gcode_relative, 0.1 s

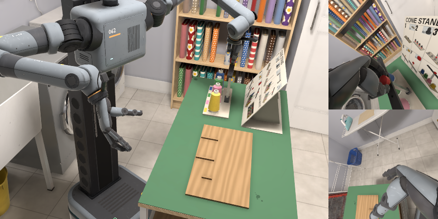R 457 -287 292, 63 62 -45, 26 -72 -64, 96, tips 17 -13 122, 29 106 123, 6 107 125, -18 107 121. L 366 504 256, -4 -3 -100, 45 -89 1, 23, tips 17 -27 123, 25 -66 124, 6 -66 124, -14 -43 57. Base. Camera 1055 -880 916, -53 66 -54, 76 65 4

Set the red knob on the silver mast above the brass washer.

T2 G91 G1 X0.0 Y0.0 Z0.3 A0.1 B0.1 C-1.5 S7.9
T2 M100 (index) 0.0 -1.5 0.6
